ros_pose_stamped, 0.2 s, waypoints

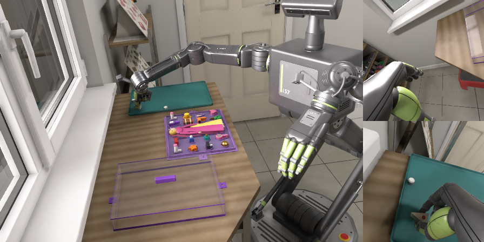R 433 -696 34, 22 -22 -95, -72 -69 0, 4, tips 15 33 124, 16 59 126, 7 44 69, -10 40 61, -21 39 55. L 454 287 241, 0 0 -100, -100 0 0, 96, tips 15 12 123, 21 -106 124, 4 -106 125, -13 -107 122, -28 -104 102. Base. Camera 1033 702 762, -45 -75 -49, -82 56 -11
right_pose: {position: {x: 0.4333, y: -0.6964, z: 0.0337}, orientation: {x: 0.909, y: -0.387, z: 0.145, w: 0.061}}
right_gripper: {position: 0.0038}
right_thumb: {thumb_x: 0.0149, thumb_y: 0.0326, thumb_z: 0.1242}
right_index: {index_x: 0.0156, index_y: 0.0593, index_z: 0.1255}
right_middle: {middle_x: 0.0065, middle_y: 0.0435, middle_z: 0.0690}
right_ring: {ring_x: -0.0097, ring_y: 0.0397, ring_z: 0.0611}
right_little: {little_x: -0.0206, little_y: 0.0394, little_z: 0.0552}
left_pose: {position: {x: 0.4545, y: 0.2871, z: 0.2414}, orientation: {x: 0.707, y: -0.707, z: -0.002, w: 0.001}}
left_gripper: {position: 0.0960}
left_thumb: {thumb_x: 0.0151, thumb_y: 0.0120, thumb_z: 0.1231}
left_index: {index_x: 0.0211, index_y: -0.1057, index_z: 0.1242}
left_middle: {middle_x: 0.0040, middle_y: -0.1062, middle_z: 0.1253}
left_ring: {ring_x: -0.0125, ring_y: -0.1069, ring_z: 0.1215}
left_little: {little_x: -0.0281, little_y: -0.1044, little_z: 0.1022}
base: {forward: 0.0000, left: 0.0000, turn_left: 0.000}

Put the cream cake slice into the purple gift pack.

right_pose: {position: {x: 0.4313, y: -0.6931, z: 0.0680}, orientation: {x: 0.915, y: -0.371, z: 0.145, w: 0.059}}
right_gripper: {position: 0.0000}
right_thumb: {thumb_x: 0.0160, thumb_y: 0.0429, thumb_z: 0.1215}
right_index: {index_x: 0.0176, index_y: 0.0483, index_z: 0.1215}
right_middle: {middle_x: 0.0066, middle_y: 0.0435, middle_z: 0.0660}
right_ring: {ring_x: -0.0098, ring_y: 0.0398, ring_z: 0.0588}
right_little: {little_x: -0.0207, little_y: 0.0391, little_z: 0.0538}
left_pose: {position: {x: 0.4543, y: 0.2872, z: 0.2415}, orientation: {x: 0.707, y: -0.707, z: -0.001, w: 0.000}}
base: {forward: -0.0001, left: -0.0001, turn_left: 0.000}
